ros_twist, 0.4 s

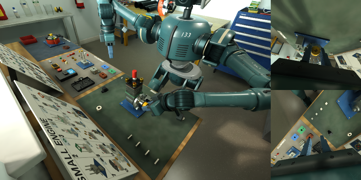R 372 -232 186, 0 0 -100, 54 84 0, 30. L 441 92 60, -2 -70 -71, 100 -3 0, 29. Base. Camera 791 319 528, -56 -49 -67, -67 74 2

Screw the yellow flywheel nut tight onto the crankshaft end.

right_twist: {linear: {x: 0.000, y: 0.000, z: 0.000}, angular: {x: 0.00, y: 0.00, z: 0.00}}
right_gripper: {position: 0.030}
left_twist: {linear: {x: -0.001, y: -0.001, z: 0.000}, angular: {x: 0.01, y: 0.00, z: 0.00}}
left_gripper: {position: 0.044}
cmd_vel: {linear: {x: 0.000, y: 0.000}, angular: {z: 0.000}}
